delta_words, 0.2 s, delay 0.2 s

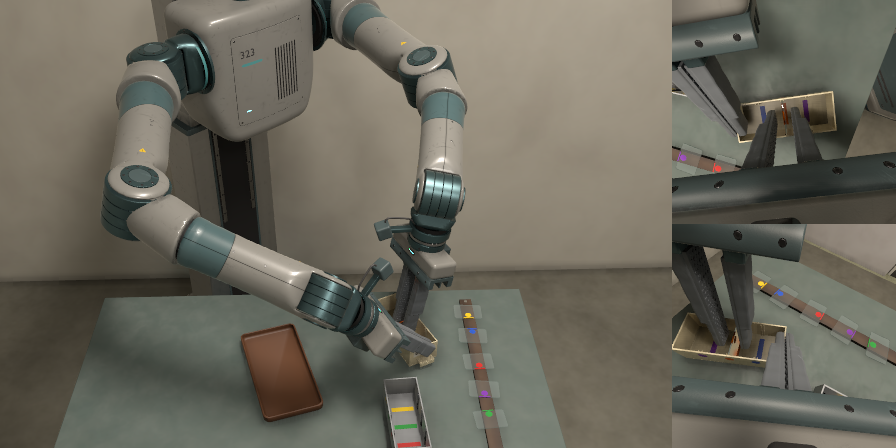R 131 965 937, 64 71 30, 43 0 -90, 1. L 101 961 999, -19 98 -9, -43 0 90, 21. Camera 1000, -1 60 80, 100 2 0

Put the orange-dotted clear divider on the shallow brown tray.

R right 0 close 1 L down 1 tipaway 0 close 21
